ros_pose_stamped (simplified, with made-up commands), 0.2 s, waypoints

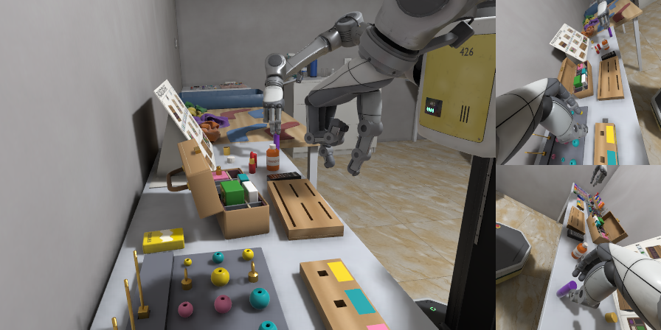R 431 -439 94, 0 0 -100, 35 94 0, 25, tips 15 30 134, 25 71 135, 7 71 135, -11 44 71. L 504 287 204, 0 1 -100, -50 87 0, 13, tips 15 -30 134, 16 -71 136, 7 -47 79, -11 -43 71. Base. Camera 698 730 354, -13 -94 -31, -99 15 -3
right_pose: {position: {x: 0.4315, y: -0.4386, z: 0.0938}, orientation: {x: 0.175, y: 0.984, z: -0.001, w: 0.002}}
right_gripper: {position: 0.0251}
right_thumb: {thumb_x: 0.0152, thumb_y: 0.0300, thumb_z: 0.1337}
right_index: {index_x: 0.0253, index_y: 0.0711, index_z: 0.1352}
right_middle: {middle_x: 0.0070, middle_y: 0.0714, middle_z: 0.1353}
right_ring: {ring_x: -0.0110, ring_y: 0.0437, ring_z: 0.0710}
left_pose: {position: {x: 0.5041, y: 0.2866, z: 0.2040}, orientation: {x: -0.259, y: 0.966, z: 0.002, w: 0.002}}
left_gripper: {position: 0.0130}
left_thumb: {thumb_x: 0.0152, thumb_y: -0.0300, thumb_z: 0.1341}
left_index: {index_x: 0.0163, index_y: -0.0711, index_z: 0.1355}
left_middle: {middle_x: 0.0071, middle_y: -0.0471, middle_z: 0.0795}
left_ring: {ring_x: -0.0107, ring_y: -0.0432, ring_z: 0.0711}
base: {forward: 0.0000, left: 0.0000, turn_left: 0.000}

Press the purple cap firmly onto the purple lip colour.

right_pose: {position: {x: 0.4313, y: -0.4383, z: 0.0936}, orientation: {x: 0.175, y: 0.984, z: -0.001, w: 0.002}}
right_gripper: {position: 0.0172}
right_thumb: {thumb_x: 0.0162, thumb_y: 0.0340, thumb_z: 0.1337}
right_index: {index_x: 0.0253, index_y: 0.0671, index_z: 0.1352}
right_middle: {middle_x: 0.0070, middle_y: 0.0663, middle_z: 0.1353}
right_ring: {ring_x: -0.0110, ring_y: 0.0439, ring_z: 0.0707}
left_thumb: {thumb_x: 0.0149, thumb_y: -0.0296, thumb_z: 0.1341}
left_index: {index_x: 0.0160, index_y: -0.0716, index_z: 0.1354}
left_middle: {middle_x: 0.0071, middle_y: -0.0472, middle_z: 0.0797}
left_ring: {ring_x: -0.0113, ring_y: -0.0431, ring_z: 0.0711}
